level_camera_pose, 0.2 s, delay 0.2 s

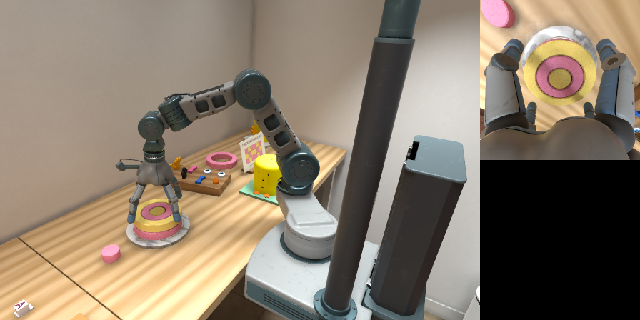R -246 519 789, -5 100 0, 60 3 80, 160, tips 0 -92 158, 92 0 157, 0 92 157, -92 0 158. Base. Camera 609, 1 41 91, 100 -3 0
R438630447495600500560503580160t500500500i500500500m500500500r500500500 B500500500

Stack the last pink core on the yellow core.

R438627447495600500560503580160m500501500
